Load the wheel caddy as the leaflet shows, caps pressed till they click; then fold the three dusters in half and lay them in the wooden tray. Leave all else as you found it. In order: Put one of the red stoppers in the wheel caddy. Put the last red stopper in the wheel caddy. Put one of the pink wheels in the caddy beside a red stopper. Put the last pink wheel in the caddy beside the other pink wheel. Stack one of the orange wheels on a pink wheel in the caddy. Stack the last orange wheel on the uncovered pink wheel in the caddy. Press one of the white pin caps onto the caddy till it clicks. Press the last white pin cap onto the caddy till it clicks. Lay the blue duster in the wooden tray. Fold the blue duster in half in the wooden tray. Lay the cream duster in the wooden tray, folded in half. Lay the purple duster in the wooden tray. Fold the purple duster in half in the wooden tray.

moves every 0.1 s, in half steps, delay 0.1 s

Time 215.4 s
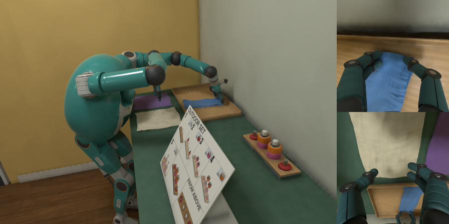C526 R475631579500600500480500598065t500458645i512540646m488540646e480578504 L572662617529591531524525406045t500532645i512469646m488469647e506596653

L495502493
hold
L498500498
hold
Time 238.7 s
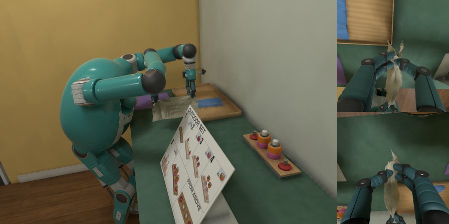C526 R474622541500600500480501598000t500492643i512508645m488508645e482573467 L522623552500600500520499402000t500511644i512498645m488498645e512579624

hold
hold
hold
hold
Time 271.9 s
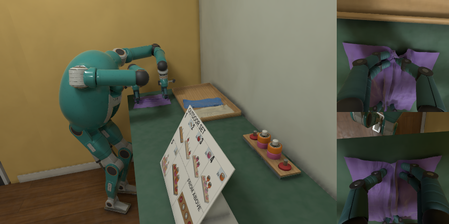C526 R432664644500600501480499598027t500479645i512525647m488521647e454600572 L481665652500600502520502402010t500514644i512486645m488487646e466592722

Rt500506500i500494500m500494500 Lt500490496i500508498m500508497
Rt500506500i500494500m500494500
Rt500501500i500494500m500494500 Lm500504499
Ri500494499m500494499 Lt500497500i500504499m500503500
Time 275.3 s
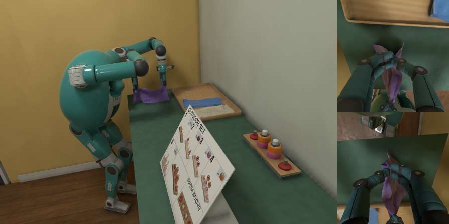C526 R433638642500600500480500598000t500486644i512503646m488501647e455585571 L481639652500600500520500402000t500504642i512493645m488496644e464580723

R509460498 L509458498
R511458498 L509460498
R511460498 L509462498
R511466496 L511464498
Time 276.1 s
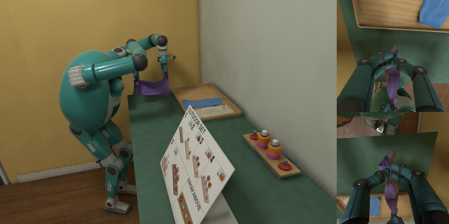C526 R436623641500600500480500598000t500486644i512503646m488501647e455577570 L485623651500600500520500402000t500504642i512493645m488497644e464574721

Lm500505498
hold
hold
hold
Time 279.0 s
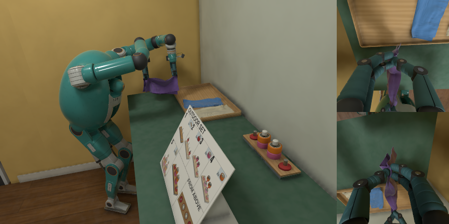C526 R453621646506600504491497600000t500486644i512503646m488501647e455576570 L502622650505600503509503400000t500504642i512493645m488497644e470576715

R547500512503508495500 L548498496503510495500
R547500512503508495500e497492505 L547498497504510493500
R547500512503510495500 L547500497504508493500
R546498514503510495500 L547500497503508495500
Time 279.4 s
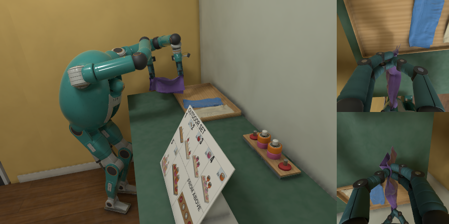C526 R464621648510599505497495600000t500486644i512503646m488501647e455576571 L512622649509599505502505400000t500504642i512493645m488497644e473577711

R547500512503508496500 L546502495503510495500
R549498512503508495500 L548498496503510495500
R547500512505510495500 L547498497503508495500
R547500512505510495500 L547498497503508495500
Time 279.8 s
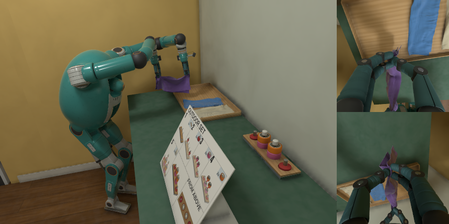C526 R474621651513599507504493600000t500486644i512502646m488501647e454575574 L523622649513599507496508400000t500504642i512493645m488497644e476578706

R547500512503510495500 L547498497503510495500
R547500512503508495500 L546500497503510495500
R547500512503508495500 L546500497503508495500
R549500512503510495500 L548498496504508493500
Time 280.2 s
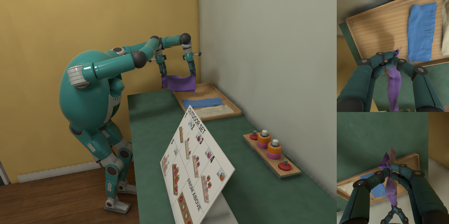C526 R484621653517598509511490599000t500486644i512502646m488501647e453575578 L533622648517598508489510401000t500504642i512493645m488497644e478578701

R546500514503510495500 L548498496504508493500
R547500512503508495500 L546500497503510495500
R541500510503506495500 L541500498503508496500
R535500509503506496500 L535498499503506496500
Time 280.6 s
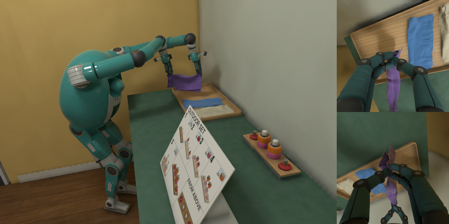C526 R493621655521597509516487598000t500486644i512502646m488501647e451575583 L542622648521597509484513402000t500504642i512493645m488497644e481578695

R525500507503506496500 L525498497503504496500
R515500505 L516500499501504496500
R508498502500502498500 L508500500
hold
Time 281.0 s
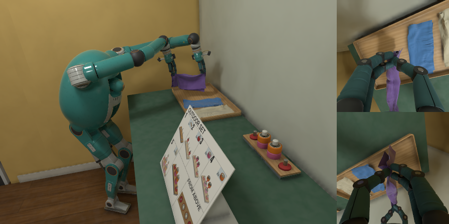C526 R500621657523597510520485597000t500486644i512502646m488501647e449575588 L549622647523597510480515403000t500504642i512493645m488497644e482578691

hold
hold
hold
hold
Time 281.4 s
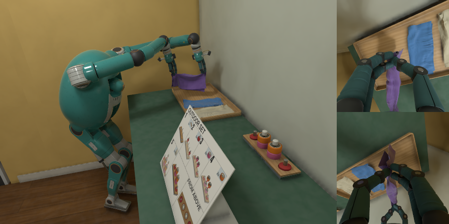C526 R501621657524597510520485597000t500486644i512502646m488501647e449575588 L549622647524597510480515403000t500504642i512493645m488497644e482578691

B501499504
B505496515
B511493531
L502502498 B517490547
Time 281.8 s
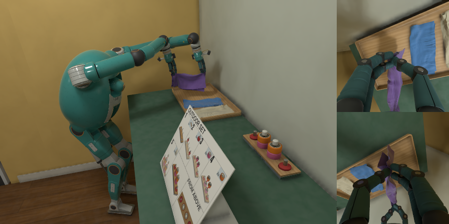C526 R500620660524597511518485597000t500486644i512502646m488501647e450575588 L549621651524597510482515403000t500504642i512493645m488497644e481578692

B521487559
R502502501 B523485566
B524484570
B524485570
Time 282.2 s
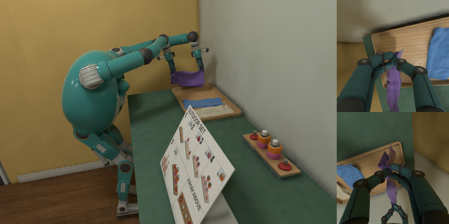C526 R498621674521597515500485599000t500486644i512502646m488501647e460575595 L548622675521597515500515401000t500504642i512493645m488497644e474578702

B523486565
B520488555
B515491542
B509494528
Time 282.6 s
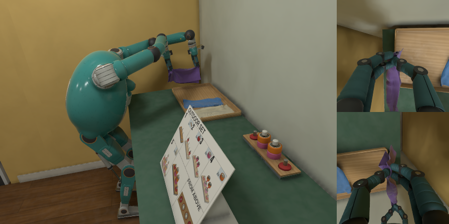C526 R493621688518597518482485597000t500486644i512502646m488501647e471575604 L542622698518597518518515403000t500504642i512493645m488497644e464578712

hold
hold
hold
hold
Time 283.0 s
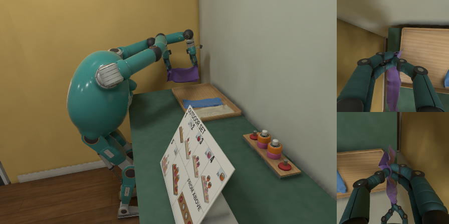C526 R492621691518597519479485597000t500486644i512502646m488501647e473575607 L540622702518597519521515403000t500504642i512493645m488497644e461578714

hold
hold
hold
hold
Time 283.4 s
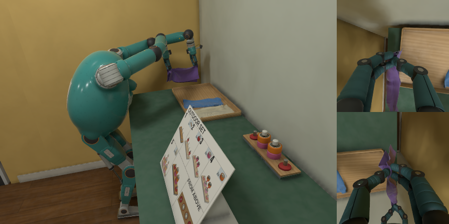C526 R492621691518597519479485597000t500486644i512502646m488501647e473575607 L540622702518597519521515403000t500504642i512493645m488497644e461578714

hold
hold
hold
hold
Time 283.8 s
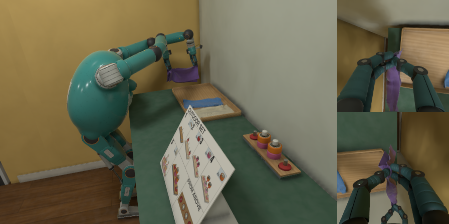C526 R492621691518597519479485597000t500486644i512502646m488501647e473575607 L540622702518597519521515403000t500504642i512493645m488497644e461578714

L502500501
R505502506501500498500 L507502507501500498500
R514504515504500498500 L511504515504500498500
R521510522508500496500 L520510524508500496500
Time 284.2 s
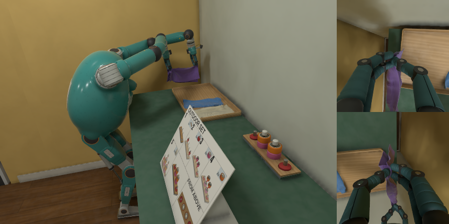C526 R493621692518596520479484596000t500486644i512502646m488501647e473575607 L541622703518596519521515404000t500504642i512493645m488497644e461578714

R526516526512500494500 L528514530512500494500
R528522526512498494500 L529520528512500494500
R528524520512498494500 L526524522512498494500
R522530514509500494500 L524528515509498494500
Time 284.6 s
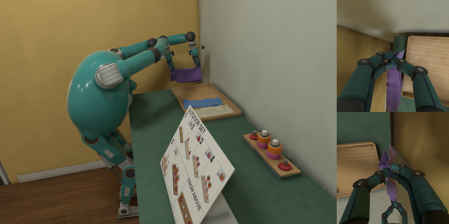C526 R498625697522594527477478595000t500486644i512502646m488501647e471578609 L547625709522594527522522405000t500504642i512493645m488497644e463580713

R523534506508500496500 L524532508506500495500
R519538504 L523538506505500496500
R518540503504500498500 L520542502504500498500
R510534500 L513534499
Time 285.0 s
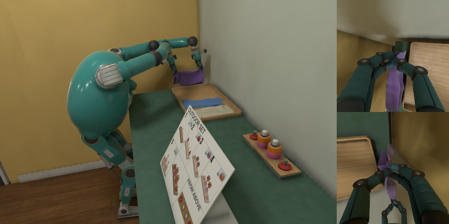C526 R503631699524592531477474594000t500486644i512502646m488501647e473583608 L551632711524592531523526406000t500504642i512493645m488497644e465583710

R507522490 L507524493501500498500
R506510477 L505514479
R507506463 L506510465
R511506451500500503500 L510508453500500503500
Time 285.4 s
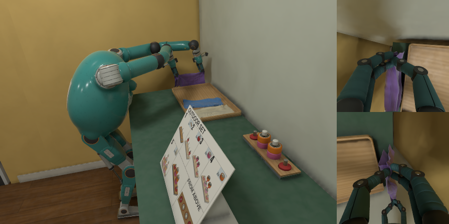C526 R505636696525591532476473593000t500486644i512502646m488501647e476586605 L553638708525591532524526406000t500504642i512493645m488497644e467586708

R511508447e548502444 L510506448
R509510450 L510508448
R507510456 L508510454
R507518460 L506516457
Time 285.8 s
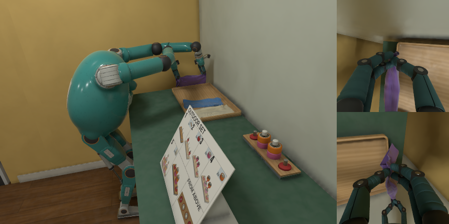C526 R507638685524592533477473593000t500486644i512502646m488501647e486587593 L556639698524592532523527407000t500504642i512493645m488497644e470586702

R508518461502500501500 L507518460502500501500
R507522463 L507524463
R506524465 L506526465
R506524467 L506526465
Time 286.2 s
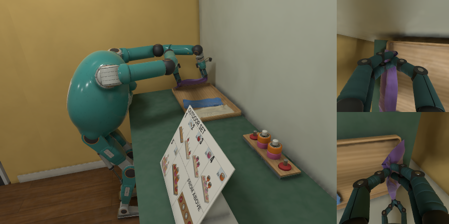C526 R508643677523591533477472593000t500486644i512502646m488501647e492590584 L557644689523591533523528407000t500504642i512493645m488497644e473588696

R506524467 L506524465
R507526466 L506526465
R507526466 L506526467502500501500
R504522471 L506524472
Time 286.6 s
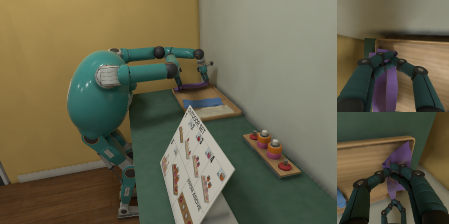C526 R510648670523591533477472593000t500486644i512502646m488501647e495594577 L558649682523591533523528407000t500504642i512493645m488497644e476591690

R503518475 L505518476
R503514482e507502480 L503514482
R503510490 L501510488
R501506496 L500506493
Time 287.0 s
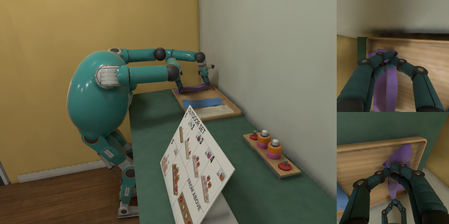C526 R510652665523591533477472593000t500486644i512502646m488501647e497596571 L559653677523591534523529407000t500504642i512493645m488497644e477593685

hold
hold
hold
R502502497502500501500 L502502497
R506504492 L506504492
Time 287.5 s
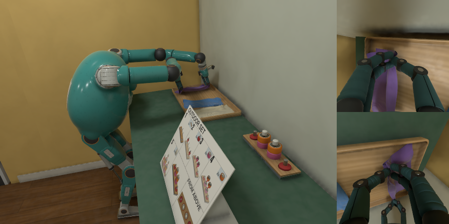C526 R510652665523591533477472593000t500486644i512502646m488501647e497596571 L559654677523591534523529407000t500504642i512493645m488497644e477594685

R508506486500498503500 L508506486500500497500
R508508481501498506500 L508508481
R510510480501500506500 L508510479501500498500
R511512478501500506500 L510510480
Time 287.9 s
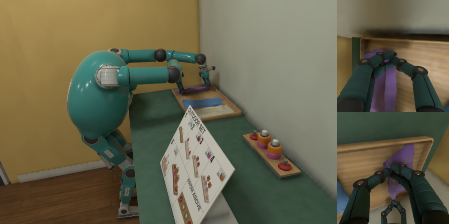C526 R512654661520592534477470593000t500486644i512502646m488501647e498598567 L561655673524591533523528407000t500504642i512493645m488497644e478595682

R510512480 L507510480501500498500
R507512480500498503500 L507512480
R507510480500498503500 L507512480
R507512480500500503500 L507512480500500497500
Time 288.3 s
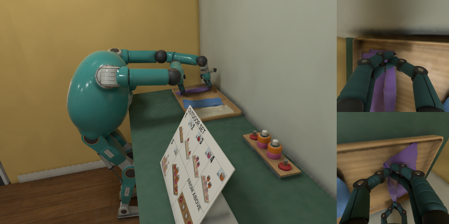C526 R514656657517592535477469592000t500486644i512502646m488501647e499599563 L563658669524591534524529407000t500504642i512493645m488497644e479596677

R507514480500500503500 L505512479
R506514482500500503500 L504514481
R505512484500500503500 L505512484
R503510485500500503500 L505510486501500498500
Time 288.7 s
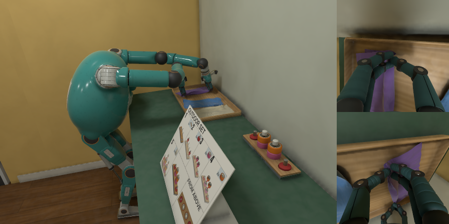C526 R515659653516592535478469592000t500486644i512502646m488501647e499601559 L564660665525591534524528407000t500503642i512495644m488497644e480597672

R503508490 L503508490
R502504494 L500506493
hold
R501502498
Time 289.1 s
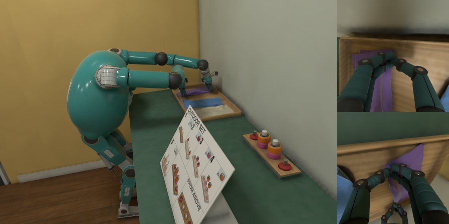C526 R516661651515592535478468592000t500486644i512502646m488501647e499603556 L564662663526590534524528407000t500503642i512496644m488497644e480598669

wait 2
R500500500 Lt500500501i500500501m500501500
Ri500493496m500491495 Lm500500501
Rt500508498i500498498m500498497 Lt500503502i500498502m500498501
R500498500t500502500i500508500m500508499 L500498500t500508502i500493501m500493501
Rt500500501i500510501m500511500 Lt500510502i500492501m500491501
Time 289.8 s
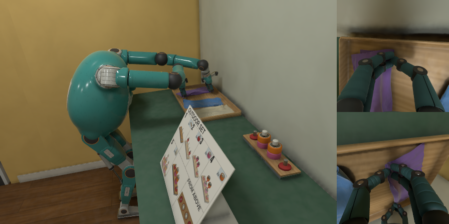C526 R516661651515592535478468592000t500486644i512503646m488502647e499603556 L564662663526590534524528407000t500504643i512494645m488495646e480598669

R500496500502500501500t500495501i500513500m500514500 L501496498t500511502i500491501m500490501
R500496500i500509501m500510501 L501496498t500508501i500493501m500492501
R500496500t500493500i500508500m500509500 L501496498t500507500i500493500m500493500
R501496498497500500500m500505500 L501496498497502500500t500506500i500494500m500494500
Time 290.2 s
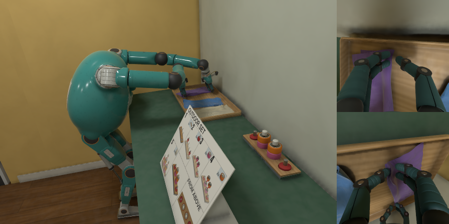C526 R516660651514592536478468592013t500484645i512515646m488515646e499603556 L564661663526590534524528407013t500516646i512486647m488486647e480598669

R501494498496500499500t500494500i500506500m500506500 L500496497496502499500t500506500i500493500m500493500
R501494498494500498500 L498494499496500499500t500506500i500494500m500494500
R500494497493500500500t500494500i500507500m500506500 L498492499494500501500t500507500i500493500m500493500
R501492498493500500500i500505500 L499484502492502501500
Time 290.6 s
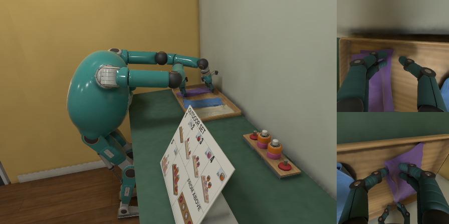C526 R516659651514593534478470593024t500479645i512520646m488520646e500601557 L564660662527591532523527406025t500522646i512479647m488480647e480597670

R499486502491500499500t500494500i500506500m500506500 L498474503486502502500t500506500i500494500m500494500
R498474503488500499500 L493464507483502503500
R499466504487502501500t500495500i500505500m500505500 L489458509485502504500t500503500i500496500m500496500
R501460506487502501500 L489460509485502507500t500502500
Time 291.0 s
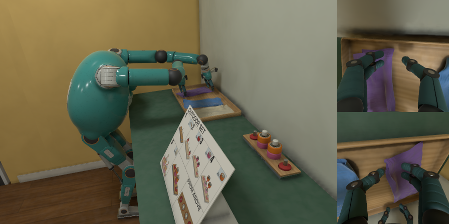C526 R516656650515595527478477595038t500472645i512527646m488527647e499598560 L564655663526594523522518404040t500529646i512472647m488472647e479595676

R500462507487500501500e497462532 L487466511485500507500
R497466510490500500500i500501500 L485468514488500506500
R495470516490500500500 L483470517488500506500
R496470522490500500500 L483470520487502508500
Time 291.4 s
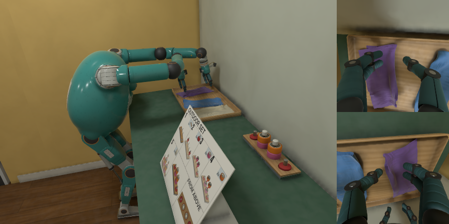C526 R516648652515597519479485597044t500469645i512530647m488530647e499591567 L561647665522597514521509403044t500531646i512470647m488470647e478591683

R496472522492502501500 L481474523490502507500
R496478522492502501500 L483480520491500506500
R497482518494500501500 L485484517494500505500
R498488513497500500500 L491490513495500504500
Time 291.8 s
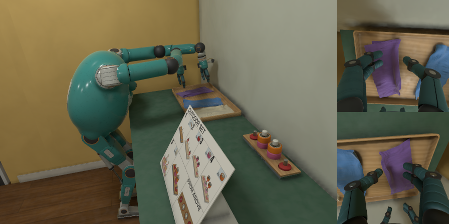C526 R515643655514598513480490597044t500469645i512530647m488530647e496586575 L557642668518598506520503402044t500531646i512470647m488470647e476589689

R498492506497500500500 L495494506496500502500
R498498503 L498498503
hold
hold
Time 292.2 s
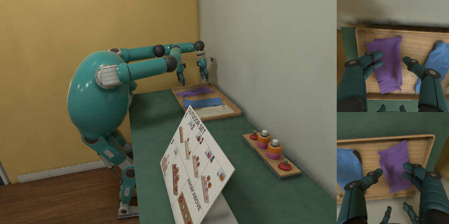C526 R514640658514599510480493598044t500469645i512530647m488530647e495585579 L555640671515599503520500402044t500531646i512470647m488470647e476588691

hold
R502506497 L501506498
R503514492499498502500 L504514498501498498500t500499500i500501500m500501500
R505522486498496503500t500504500i500497500m500497500 L508524496504496498500t500495499i500503499m500504499
R506528485498496503500t500503500 L512530494505496496500t500497500i500503500m500503500
